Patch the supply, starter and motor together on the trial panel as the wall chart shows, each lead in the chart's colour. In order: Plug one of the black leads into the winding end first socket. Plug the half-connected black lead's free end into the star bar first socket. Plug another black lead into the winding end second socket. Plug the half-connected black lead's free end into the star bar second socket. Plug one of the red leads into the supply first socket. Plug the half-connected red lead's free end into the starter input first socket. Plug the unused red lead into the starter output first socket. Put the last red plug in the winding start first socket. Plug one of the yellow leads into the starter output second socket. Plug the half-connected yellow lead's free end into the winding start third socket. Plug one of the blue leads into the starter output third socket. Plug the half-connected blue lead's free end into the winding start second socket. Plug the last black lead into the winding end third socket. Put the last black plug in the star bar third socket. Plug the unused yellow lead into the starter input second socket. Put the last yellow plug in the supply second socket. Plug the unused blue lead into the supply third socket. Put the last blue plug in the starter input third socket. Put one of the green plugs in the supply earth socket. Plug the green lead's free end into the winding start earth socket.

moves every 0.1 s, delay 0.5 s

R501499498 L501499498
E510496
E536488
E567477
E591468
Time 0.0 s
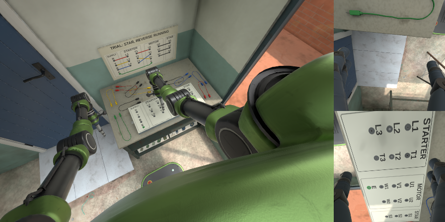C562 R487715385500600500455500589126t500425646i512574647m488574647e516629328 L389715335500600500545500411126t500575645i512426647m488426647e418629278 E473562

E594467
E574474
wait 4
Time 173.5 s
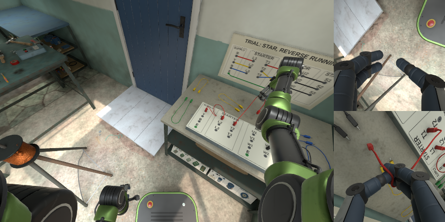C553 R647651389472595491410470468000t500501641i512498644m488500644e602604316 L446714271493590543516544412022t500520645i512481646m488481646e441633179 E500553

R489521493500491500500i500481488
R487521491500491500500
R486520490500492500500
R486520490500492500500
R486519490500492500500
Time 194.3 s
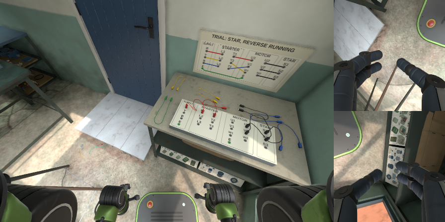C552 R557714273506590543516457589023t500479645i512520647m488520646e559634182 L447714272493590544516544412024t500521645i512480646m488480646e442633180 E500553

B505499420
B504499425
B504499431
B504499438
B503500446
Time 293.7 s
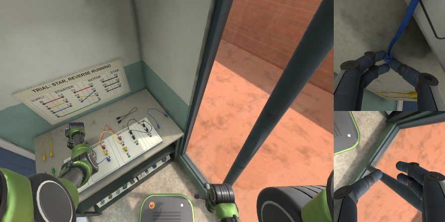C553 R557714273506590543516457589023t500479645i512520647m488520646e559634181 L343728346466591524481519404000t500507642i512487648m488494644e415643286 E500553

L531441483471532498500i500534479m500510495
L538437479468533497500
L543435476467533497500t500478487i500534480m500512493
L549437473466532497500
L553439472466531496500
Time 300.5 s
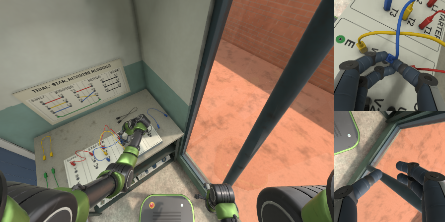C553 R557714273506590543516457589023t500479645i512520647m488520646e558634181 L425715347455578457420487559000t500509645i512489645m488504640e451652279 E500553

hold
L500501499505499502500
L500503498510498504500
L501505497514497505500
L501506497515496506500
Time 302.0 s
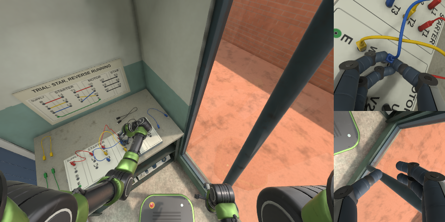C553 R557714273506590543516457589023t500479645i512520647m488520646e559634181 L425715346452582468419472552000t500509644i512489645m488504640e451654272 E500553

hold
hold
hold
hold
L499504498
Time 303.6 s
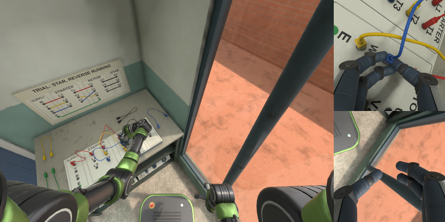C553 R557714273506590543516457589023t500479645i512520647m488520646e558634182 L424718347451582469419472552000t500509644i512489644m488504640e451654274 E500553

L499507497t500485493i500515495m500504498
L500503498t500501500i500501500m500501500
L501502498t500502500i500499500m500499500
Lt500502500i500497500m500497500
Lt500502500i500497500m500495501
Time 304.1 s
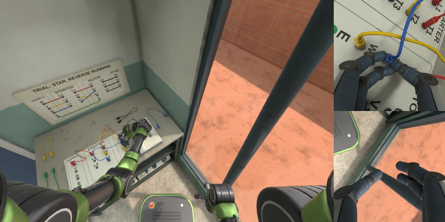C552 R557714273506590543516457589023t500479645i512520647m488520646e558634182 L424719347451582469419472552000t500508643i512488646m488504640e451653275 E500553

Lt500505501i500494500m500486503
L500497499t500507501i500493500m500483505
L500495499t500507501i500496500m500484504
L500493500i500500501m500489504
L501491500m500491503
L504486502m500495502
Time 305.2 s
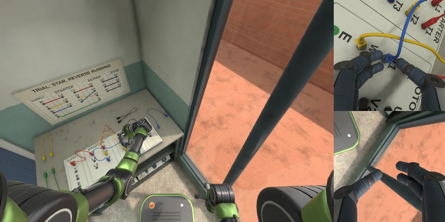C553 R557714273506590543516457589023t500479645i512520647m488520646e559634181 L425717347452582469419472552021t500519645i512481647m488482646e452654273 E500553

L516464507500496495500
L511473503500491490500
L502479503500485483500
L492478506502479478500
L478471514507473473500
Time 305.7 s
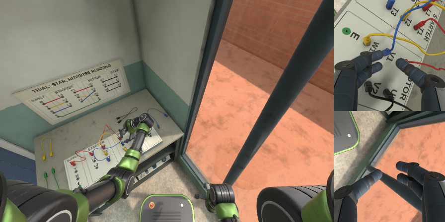C553 R557714273506590543516457589023t500479645i512520647m488520646e559634181 L430705350452582469419472552021t500520645i512481647m488481647e453653274 E500553

L466466518512469472500
L465468512519468474500
L474478497524468478500
L498497472525473485500
L521514449523478491500
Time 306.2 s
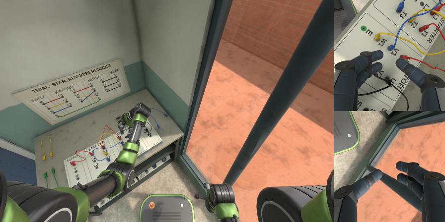C553 R557714273506590543516457589023t500479645i512520647m488520646e558634181 L432695352472589464408487538021t500520645i512481647m488481647e452651279 E500553

L537525432519484496500
L542528423516488499500
L539526417513489500500
L533523414511490499500
L526518410510488498500
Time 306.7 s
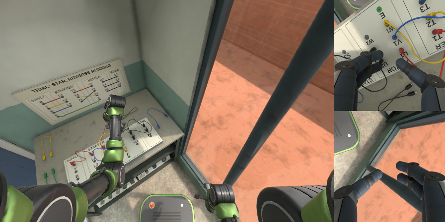C553 R557714272506590543516457589023t500479645i512520647m488520646e559634181 L425688352512598487401512499021t500520645i512481647m488481647e444651279 E500553

L519513407510486498500
L512508405510481496500
L506505405509475495500
L502506415508467492500
L501510428506461491500
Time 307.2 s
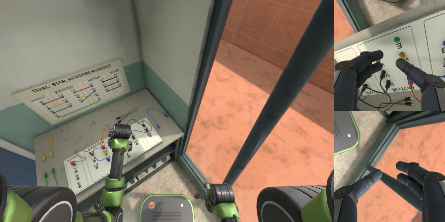C553 R557714273506590543516457589023t500479645i512520647m488520646e558634181 L439698324514599509402515485021t500520645i512481647m488481647e446658241 E500553

L501516450504456490500
L503522468502453490500
L505525483501452490500
L506525491501451491500
L506521491502451491500
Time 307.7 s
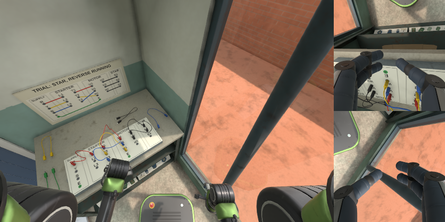C552 R557714273506590543516457589023t500479645i512520647m488520646e559634182 L444701290514595526412524460021t500520645i512481647m488481647e440647200 E500553

L505516488503452491500
L504512484504456491500
L503508482505461491500
L502505485504469493500
L501503488503477494500
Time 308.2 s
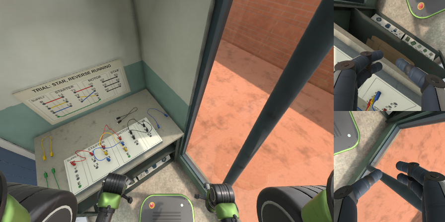C553 R557714273506590543516457589023t500479645i512520647m488520646e559634182 L445709279506593537455535418021t500520645i512481647m488481647e440640188 E500553

L501502493502486496500
hold
L500501499501497499500
L500500500
hold
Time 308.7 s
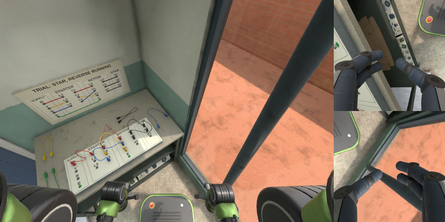C552 R557714273506590543516457589023t500479645i512520647m488520646e559634182 L446713273495590542507543410021t500520645i512481647m488481647e441636183 E500553

hold
hold
hold
L500500501
L500501502
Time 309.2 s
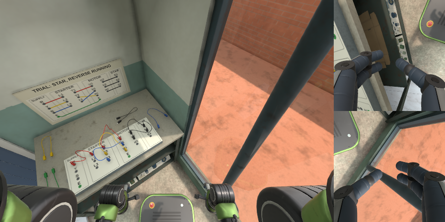C553 R557714273506590543516457589023t500479645i512520647m488520646e559634182 L446714272493590543516544412021t500520645i512481647m488481647e443634181 E500553

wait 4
B500500504
B501500512
B502500522
B503500530
B504500539
B505500547
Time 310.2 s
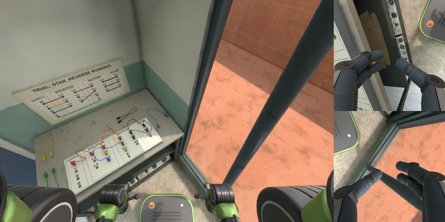C553 R557714273506590543516457589023t500479645i512520647m488520646e559634182 L446714272493590543516544412021t500520645i512481647m488481647e443634181 E500553

B505500554
B505500561
B506500568
B507500573
B508500577
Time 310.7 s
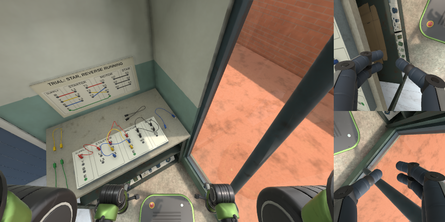C552 R557714273506590543516457589023t500479645i512520647m488520646e558634181 L446714272493590543516544412021t500520645i512481647m488481647e442634182 E500553

B508500581
B508500585
B508500586
B508500587
B508500587
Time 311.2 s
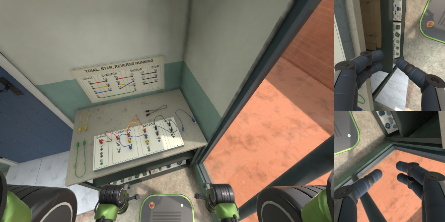C552 R557714273506590543516457589023t500479645i512520647m488520646e557634180 L446714272493590543516544412021t500520645i512481647m488481647e442634182 E500553

B508500586
B508500583
B508501580
B507501577
B507500572
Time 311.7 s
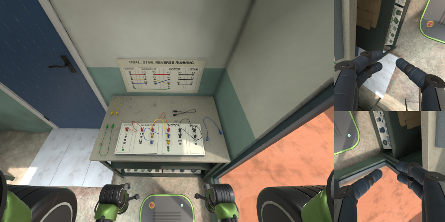C553 R557714273506590543516457589023t500479645i512520647m488520646e557634180 L446714272493590543516544412021t500520645i512481647m488481647e442634182 E500553

B506500566
B506500560
B505500553
B504500545
B503500536
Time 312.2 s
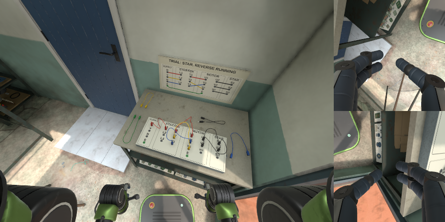C553 R557714273506590543516457589023t500479645i512520647m488520646e557634180 L446714272493590543516544411021t500520645i512481647m488481647e442634182 E500553

B503500528
B502500519
B501500510
hold
hold
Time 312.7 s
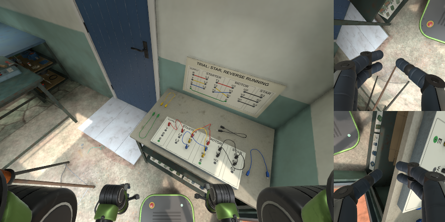C553 R557714273506590543516457589023t500479645i512520647m488520646e558634181 L446714272493590543516544411021t500520645i512481647m488481647e443634181 E500553

hold
R500503501 L500503500
R500510501e500509500 L500510501e500509500
R500519501e500518500 L500519501e500518500
R500528500e500526500 L500528501e500526501
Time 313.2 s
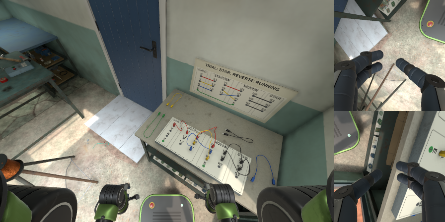C553 R557714273506590543516457589023t500479645i512520647m488520646e559634182 L446714272493590543516544412021t500520645i512481647m488481647e443634181 E500553

R500532500e500529501 L500532500e500529501
R500531500e500529500 L500531500e500529500
R500526501e500529499 L500526500e500528499
Re500521499 L500516501e500521499
hold
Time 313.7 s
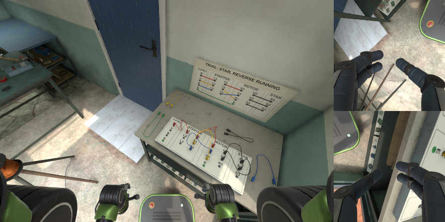C552 R557715273506590543516457589023t500479645i512520647m488520646e559634182 L446715272493590543516544412021t500520645i512481647m488481647e443633181 E500553

hold
hold
hold
R502500502499494498500
R504500505499486496500
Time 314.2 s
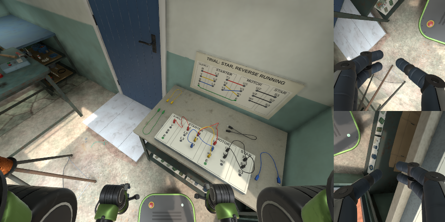C553 R557714273506590543516457589023t500479645i512520647m488520646e559634182 L446714272493590543516544412021t500520645i512481647m488481647e443633181 E500553

R506499508497477493500
R508497510496469491500
R508493511495462490500
R508488512494456489500
R506481512494453489500
R505474512494451489500
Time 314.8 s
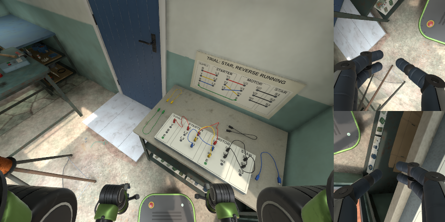C553 R557714274505590543511457590023t500479645i512520647m488520646e559635182 L446714272493590543516544412021t500520645i512481647m488481647e443634181 E500553

R504466515494451490500
R503460521494451490500
R502456534495452490500
R502454548496453490500
R503457563497458491500
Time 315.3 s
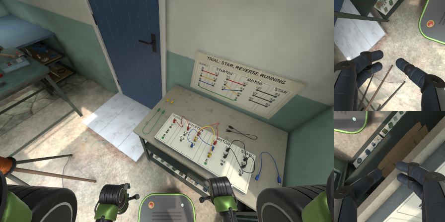C553 R560711277497592538462464585023t500479645i512520647m488520646e561638187 L446714272493590543516544412021t500520645i512481647m488481647e443634181 E500553

R506461573497464492500
R510467580497471494500
R515471583497477496500
R522474583496482498500
R530475581496485500500
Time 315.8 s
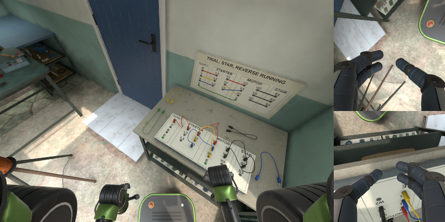C552 R561696287488596526414476546023t500479645i512520647m488520646e563644195 L446714272493590543516544412021t500520645i512481647m488481647e443634181 E500553

R539475577495487501500
R547475573495488503500
R557477566495489505500
R566480558496489507500
R575486547497489510500
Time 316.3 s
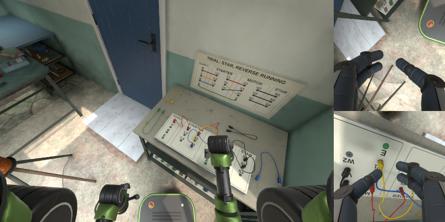C553 R564684316486598517402484509024t500479645i512520647m488520646e557657228 L446714272493590543516544411021t500520645i512481647m488481647e443634181 E500553

R581494536499489513500
R584507523502488518500
R584521514506487522500
R576537513515486525500
R566549518523485526500
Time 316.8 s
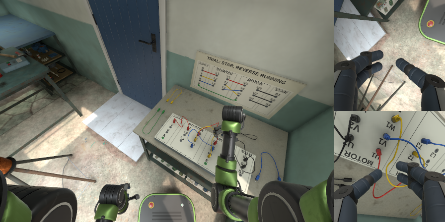C553 R582675343479597507402479495024t500479645i512520647m488520646e561656263 L446714272493590543516544411021t500520645i512481647m488481647e443634180 E500553

R552552534532485521500
R540549548537487515500
R528547550538494509500
R518547543535501506500
R509544527528507504500
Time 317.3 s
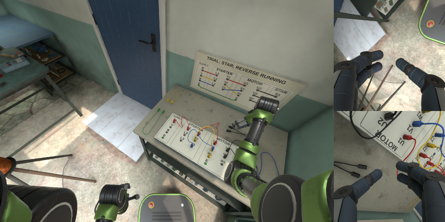C553 R612678354455589503413457478024t500479645i512520647m488520646e578649279 L446714272493590543516544411021t500520645i512481647m488481647e443634180 E500553

R503538515521510504500
R500526505
R498516501507506501500
R498506500503503500500
hold
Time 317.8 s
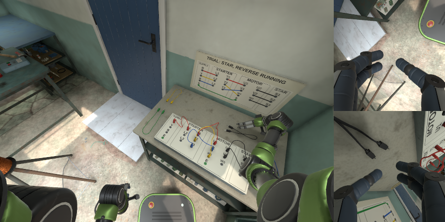C553 R628699371434569531429458443024t500479645i512520647m488520646e593642282 L446714272493590543516544411021t500520645i512481647m488481647e443634180 E500553

hold
R498500499
hold
hold
R498499499
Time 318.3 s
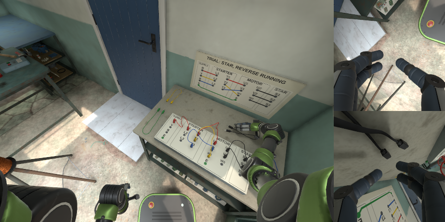C553 R629707374436562545426464444024t500479645i512520647m488520646e593643280 L446714272493590543516544411021t500520645i512481647m488481647e443634180 E500553

R497498499
hold
R497499499
R498499499
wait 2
R496508502501501500500
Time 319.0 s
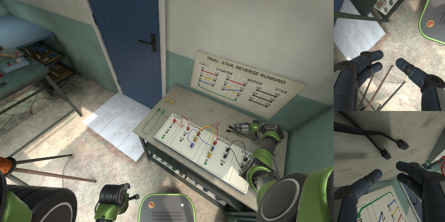C553 R628707374436562546425464444024t500479645i512520647m488520646e592644280 L446714272493590543516544411021t500520645i512481647m488481647e443634180 E500553

R492517504501503500500
R489522506
R490521507
R492517505
R494513504
R496509501
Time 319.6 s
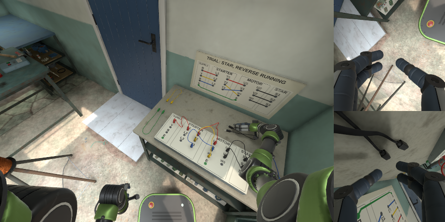C553 R627708375436561546425464444024t500479645i512520647m488520646e592644280 L446714272493590543516544411021t500520645i512481647m488481647e443634180 E500553

hold
hold
Rt500502501i500496500m500496500
Rt500503501i500495500m500495500
Rt500503501i500495500
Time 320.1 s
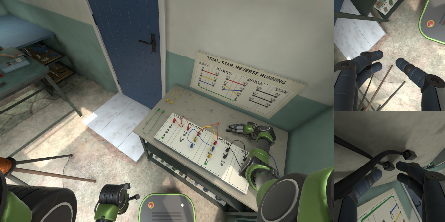C553 R625715377437561548424464445023t500480645i512520647m488520646e591643282 L446714272493590543516544411021t500520645i512481647m488481647e443634180 E500553

Rt500504500i500495500m500495500
Rt500504500i500495500m500495500
Rt500504500i500495500m500495500
R498501499t500504501i500494500m500495500
Rt500498500i500499499m500495500
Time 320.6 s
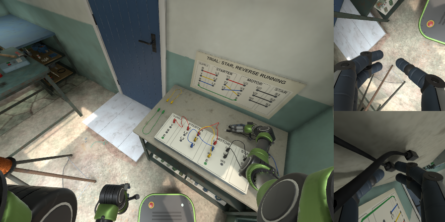C553 R625716378437561548424465445016t500483645i512516647m488517647e592643282 L446714272493590543516544411021t500520645i512481647m488481647e443634181 E500553

Rm500495500
Rt500497500m500495500
Rt500506498i500493498m500496498
Rt500518492i500483493m500488493
Rt500529484i500475488m500480488
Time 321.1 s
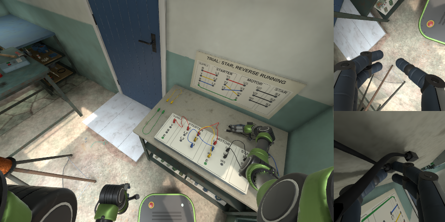C553 R624716377437561548424465446006t500488646i512513648m488510647e592643282 L446714272493590543516544411021t500520645i512481647m488481647e443634180 E500553

Rt500529482i500472485m500481488
Rt500526483i500470484m500485491
Rt500524485m500487492
R499501499
hold
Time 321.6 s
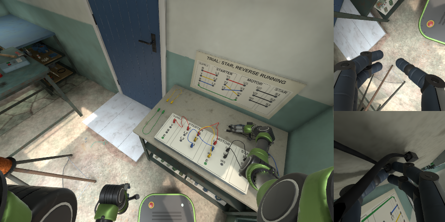C553 R624716377437561548424465446000t500491644i512513647m488501643e592643282 L446714272493590543516544411021t500520645i512481647m488481647e443634180 E500553

hold
hold
hold
Rt500523486i500468483
hold
hold
